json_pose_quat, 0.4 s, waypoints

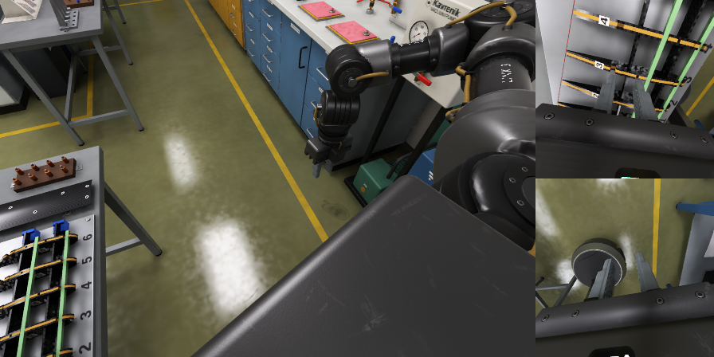R 366 -452 971, 0 1 -100, -19 -98 0, 32. L 509 349 946, 0 0 -100, -29 -96 0, 26. Base. Camera 108 -48 1520, 48 -39 -79, -63 -78 0
{"right": {"position": [0.366, -0.452, 0.971], "rotation": [0.002, -0.996, 0.094, 0.002], "gripper": 0.032}, "left": {"position": [0.509, 0.349, 0.946], "rotation": [0.000, 0.989, -0.148, 0.002], "gripper": 0.026}, "base": [0.000, 0.000, 0.000]}

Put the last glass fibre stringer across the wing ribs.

{"right": {"position": [0.366, -0.452, 0.972], "rotation": [0.002, -0.996, 0.094, 0.001]}, "left": {"position": [0.475, 0.444, 0.945], "rotation": [0.001, 0.989, -0.148, 0.000], "gripper": 0.036}}
